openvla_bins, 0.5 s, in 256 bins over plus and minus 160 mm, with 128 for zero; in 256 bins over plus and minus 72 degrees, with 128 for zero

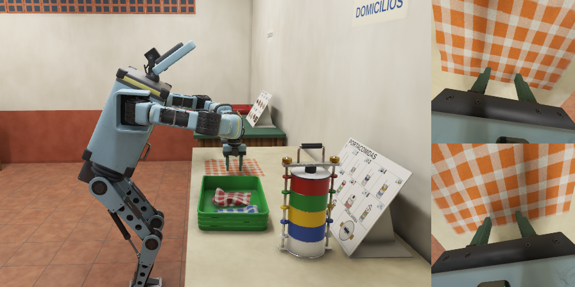R 91 123 1689, -1 97 25, 100 -1 7, 52. L 83 64 1901, 1 97 25, -100 2 -6, 52. Base. Camera 580, 0 -97 -25

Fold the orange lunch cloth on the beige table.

128 131 129 128 128 128 121 128 131 129 128 128 128 120 128 128 128
